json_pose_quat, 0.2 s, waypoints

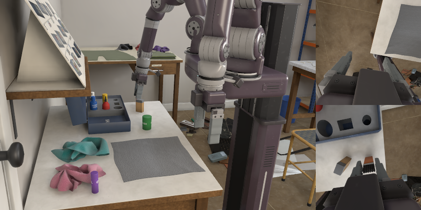R 283 -450 61, 15 0 -99, 1 -100 0, 40. L 237 355 222, 0 0 -100, 1 -100 0, 94. Base. Camera 554 1064 574, -23 -91 -35, -97 23 3
{"right": {"position": [0.283, -0.450, 0.061], "rotation": [0.001, 0.997, 0.006, 0.075], "gripper": 0.040}, "left": {"position": [0.237, 0.355, 0.222], "rotation": [0.002, -1.000, -0.005, -0.001], "gripper": 0.094}, "base": [0.000, 0.000, 0.000]}

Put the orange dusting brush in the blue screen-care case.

{"right": {"position": [0.284, -0.451, 0.061], "gripper": 0.037}, "left": {"position": [0.236, 0.355, 0.222]}}
